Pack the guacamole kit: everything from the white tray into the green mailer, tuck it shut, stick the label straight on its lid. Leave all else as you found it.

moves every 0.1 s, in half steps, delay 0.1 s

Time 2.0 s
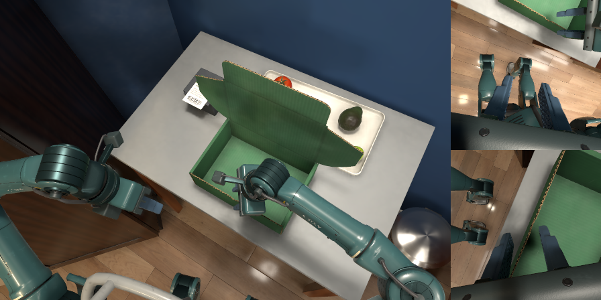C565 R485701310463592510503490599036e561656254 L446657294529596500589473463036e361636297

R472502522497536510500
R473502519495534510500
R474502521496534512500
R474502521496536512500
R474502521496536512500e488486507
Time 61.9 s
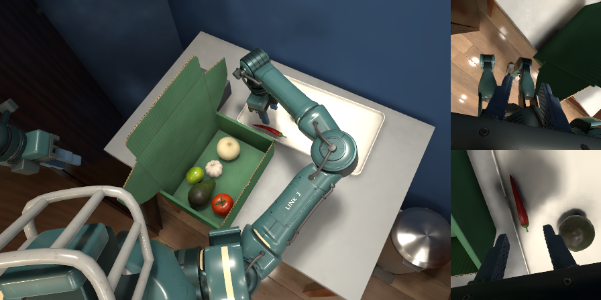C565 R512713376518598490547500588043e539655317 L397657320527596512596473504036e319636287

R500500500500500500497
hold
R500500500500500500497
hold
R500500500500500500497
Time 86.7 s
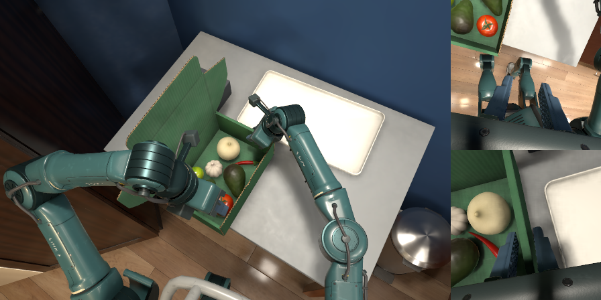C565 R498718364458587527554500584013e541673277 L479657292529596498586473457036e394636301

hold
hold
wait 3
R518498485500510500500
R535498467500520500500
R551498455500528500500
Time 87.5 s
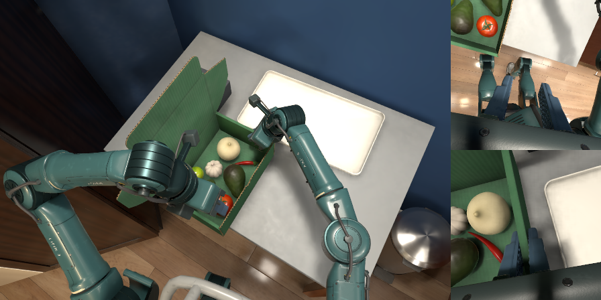C565 R500718362460587529558500581009e551671275 L478657292529596497586472457036e394636301

R555498447500530500500
R556498440500534500500
R555498436498534501500e577456449
R556498434498534501500e565454447
R555498432498534501500e560456443
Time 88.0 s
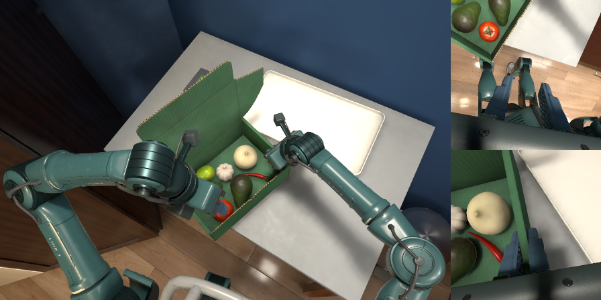C565 R513718348469586540579500562009e571663264 L479657292529596497586472457036e394636301

R555498432498534501500
R553498432498534501500
R552498435498536501500
R549498438498536501500
R548498441498536501500
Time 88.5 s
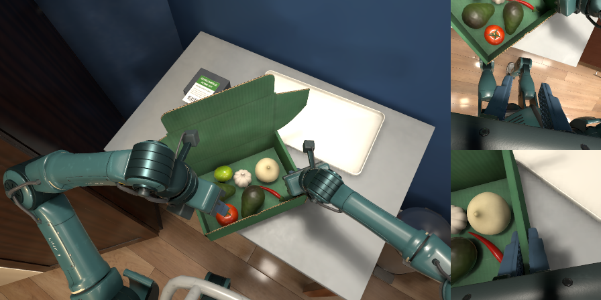C565 R529718328486586549596500528009e587652247 L479657292529596497586472457036e394636301

R545498444498536501500
R541498446498536501500
R538498449497536499500e513482467
R535498452498536501500e509484473
R532498456498538501500
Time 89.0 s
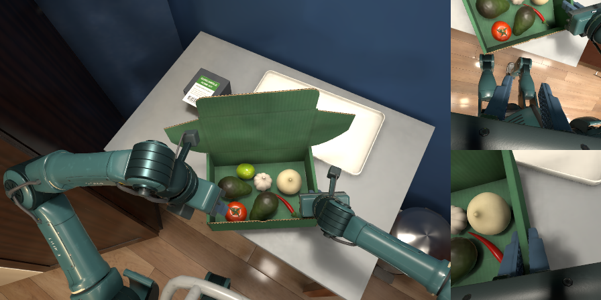C565 R541718313503586551600500495009e592648237 L479657292529596497586472457036e394636301

R530498461498536501500
R527498464498536501500
R522500468498532501500
R517498472498528501521
R511498483498518501500
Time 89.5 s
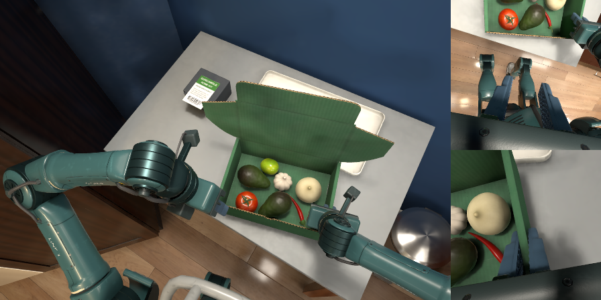C565 R548718303518586548593500464009e593647233 L479657292529596497586473457036e394636301

hold
hold
hold
hold
hold
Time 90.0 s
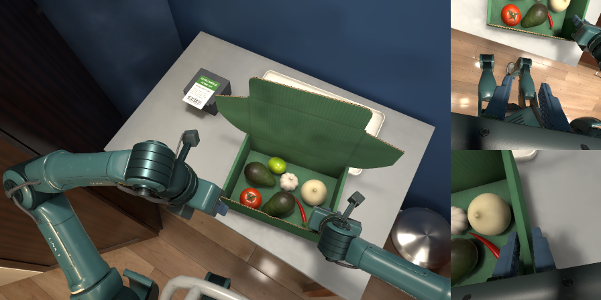C565 R549718302520586546591501459027e593647233 L479657292529596498586473457036e394636301

hold
hold
hold
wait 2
R500496500e496488500 L500494500
R500484500e496478500 L500484500e500484500
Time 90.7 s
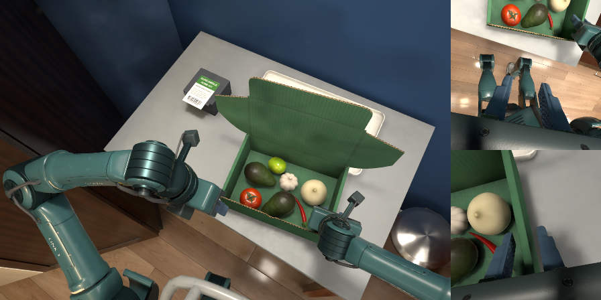C565 R549718302520587546591500459030e593646233 L479657292529596497586473457036e394635301

R500470500e500470500 L500472500e500470500
R500460500e500462500 L500460500e500460500
R500452500e499456498 L500452500e502456499
R500450500e499456498 L500448500e504456499
R500454500e499458498 L500454500e502458499
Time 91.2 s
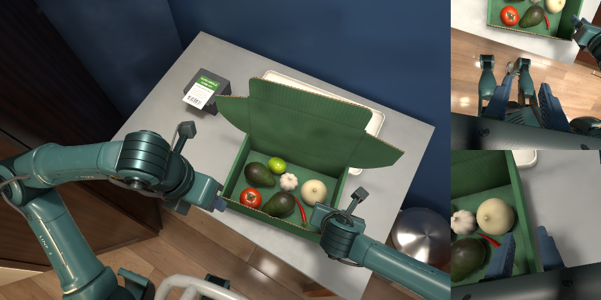C565 R549709302520587546591500459030e593638233 L479648292529596497586473457036e395627301

R500460500e500460500 L500460500e500460500
R500460500e500460500 L500460500e500460500
R500458500e500460500 L500458500e500460500
R500462500e501460502 L500462500e500460500
R500460500e500458500 L500460500e500458500
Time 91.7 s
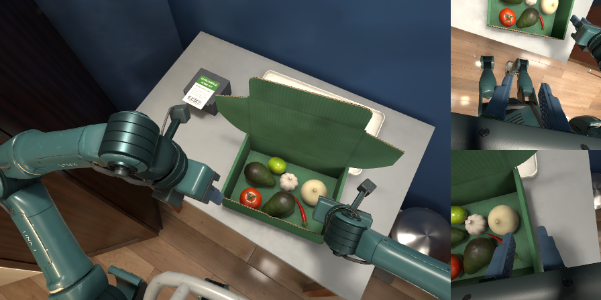C565 R549696302520587546591501459030e593624232 L479635292529596498586473457036e395614301

R500458500e500458500 L500458500e500458500
R500460500e500460500 L500460500e500460500
R500462500e500460500 L500462500e500460500
R500462500e501460502 L500462500e500460500
R500458500e500458500 L500458500e500458500
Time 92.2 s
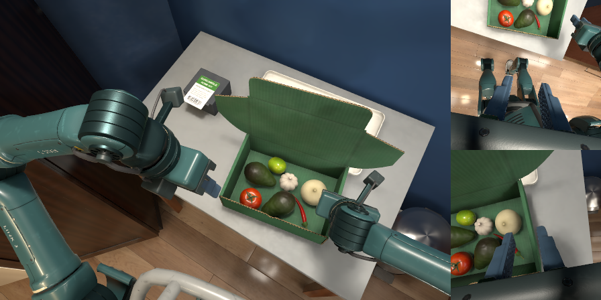C565 R549685302520587546591501459030e593613233 L479624292529596497586473457036e395602301

R500460500e500460500 L500460500e500460500
R500468500e500464504 L500468500e498464501
R500482500e500474504 L500482500e496474501
hold
hold
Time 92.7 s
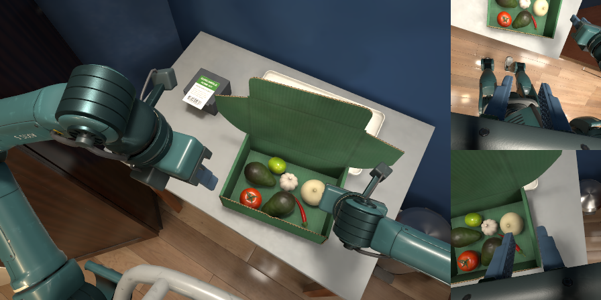C565 R549677302520587546591500459030e593605233 L479616292529596498586472457036e394595301

hold
hold
hold
R500498500490462480500
R500498500482426460500
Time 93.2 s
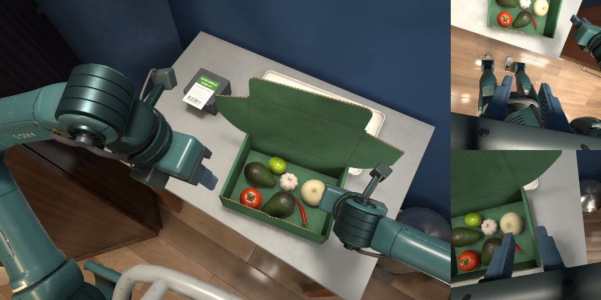C565 R549677302520587545595494469030e593605233 L479616292529596497586473457036e394595301

R500500500480414454500e491480499
R500500500480412454500
R500498500480412454500
R500500500480412452500e489482500
R500500500480412452500
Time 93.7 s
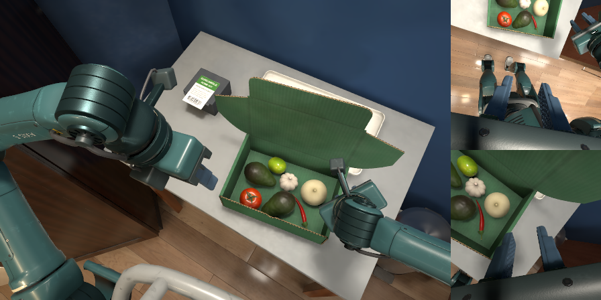C565 R549677302520586546574456550030e590600233 L479616292529596498586473457036e394595301

R500500500480412454500
R500500500478414455500e502502499
R500500500480414454500 L499504503498498501500
R500500500480412454500 L489526511489490500500
R500500500480418458500 L478552521482482498500
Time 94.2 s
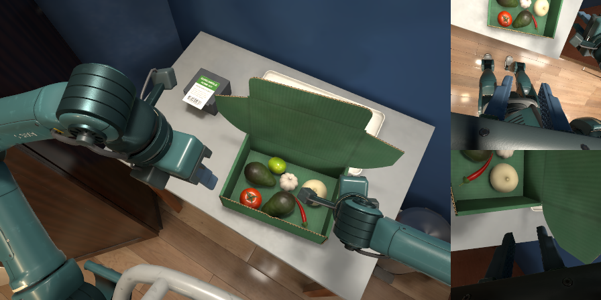C565 R549677302520586546491455589030e589599233 L478618293529596495587471461036e393597302

R500504506488452485500 L474564527477478496500
R501508513493486515500 L474564527475478497500
R501510513494504530500 L476562526476478499500e456546498
R501510513496506534503 L474562527476478499500e457544493
R499510513497506531500 L471560530475478497500e458548490
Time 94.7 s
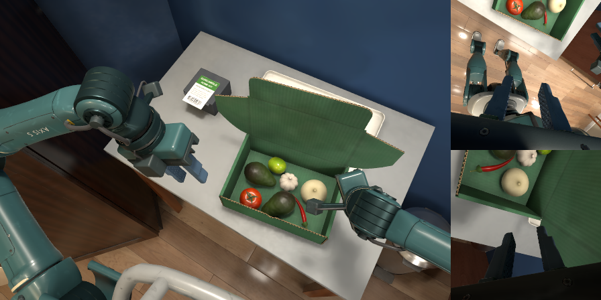C565 R549679304505590543476459588030e593602230 L471634300534593482592464484036e383608303

R499512513497506531500 L472558534473478496500e462548489
R501510513495506532500 L474552533474478495500
R502508512495506532500 L476546533476480494500
R504508511497506531500 L478540532476482494500
R506506510496506529503 L478538532476482494500
